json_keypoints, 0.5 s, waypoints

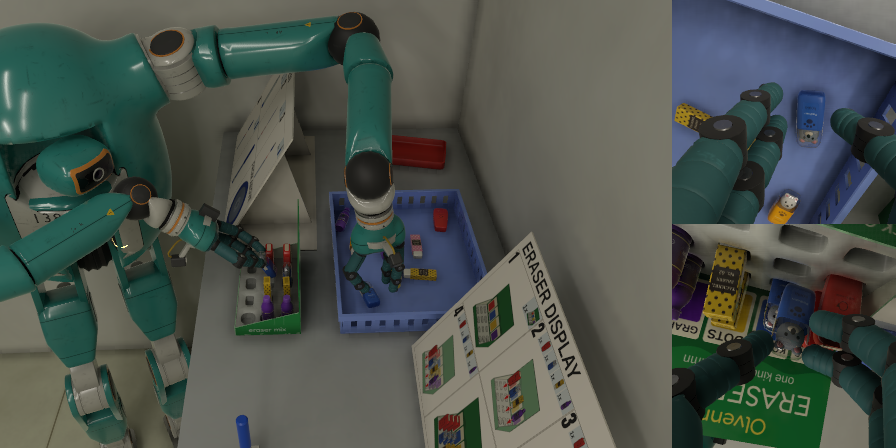R 304 269 77, 31 74 -59, -95 20 -25, 19, tips 0 -15 145, 12 24 147, -12 19 145. L 450 454 79, 3 18 -98, -14 -97 -18, 28, tips 0 38 144, 12 -9 155, -12 -5 155. Base. Camera 1104 35 862, -68 34 -65, 43 90 2
{"right": {"points": [266.3, 180.3, 148.6, 322.6, 265.3, 82.2, 285.3, 273.1, 72.3], "thumb": [0.0, -15.3, 144.7], "index": [11.5, 23.6, 146.6], "middle": [-11.5, 18.8, 145.4]}, "left": {"points": [446.3, 432.6, 196.9, 446.2, 430.5, 74.5, 453.1, 477.0, 83.0], "thumb": [0.0, 38.0, 144.3], "index": [11.5, -8.9, 155.5], "middle": [-11.5, -4.7, 154.8]}, "base": [0.0, 0.0, 0.000]}

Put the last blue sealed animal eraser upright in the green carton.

{"right": {"points": [268.2, 176.4, 148.1, 320.4, 260.3, 78.9, 297.5, 264.3, 70.9], "thumb": [0.0, -9.4, 142.4], "index": [11.5, 23.1, 147.0], "middle": [-11.5, 11.1, 143.3]}, "left": {"points": [446.0, 433.0, 196.7, 445.9, 430.7, 74.4, 452.7, 477.4, 82.9], "thumb": [0.0, 37.9, 144.2], "index": [11.5, -9.6, 155.7], "middle": [-11.5, -11.0, 155.9]}, "base": [0.1, 0.0, 0.000]}
